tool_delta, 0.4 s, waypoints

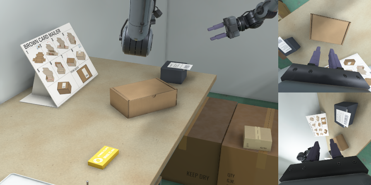R 350 467 1761, -94 32 -7, 33 94 -11, 36. L 18 443 1538, 0 100 0, -86 0 -52, 30. Base. Camera 1517, 0 40 92, 100 -1 0

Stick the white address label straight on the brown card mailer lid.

R512592532 L500500598500500500500 B500500500
